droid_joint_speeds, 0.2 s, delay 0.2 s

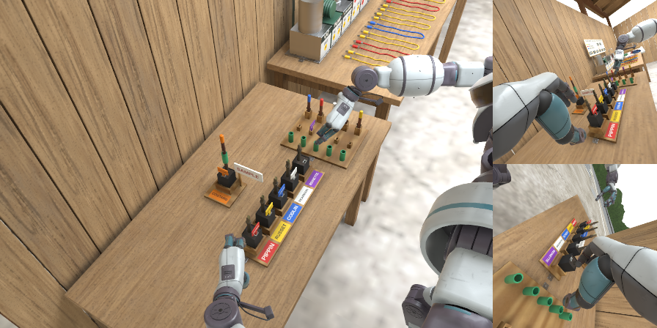R joints 38 67 -32 112 93 -51 -81, 611 -315 150, 47 3 -88, -6 100 0, 50, tips 21 9 153, 21 106 155, 8 55 93. L joints 6 84 -15 116 160 -25 -86, 540 319 215, 22 -52 -83, -59 60 -54, 68, tips 21 -14 153, 30 -102 155, 6 -102 155. Torso joints 520. Base. Camera 150 735 1242, 42 -52 -74, -82 -57 -7

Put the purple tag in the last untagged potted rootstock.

[0.25, -0.26, 0.03, -0.71, 0.16, -0.34, -0.51, 0.58, 0.000, 0.000, 0.000, 0.000, 0.000, 0.000, 0.000, 0.000, 0.000, -0.05, 0.02, 0.04, 0.02, 0.05, 0.01, -0.04, 0.42, 0.000, 0.000, 0.000, 0.000, 0.000, 0.000, 0.000, 0.000, 0.000, 0.000, 0.000, 0.000, 0.00]
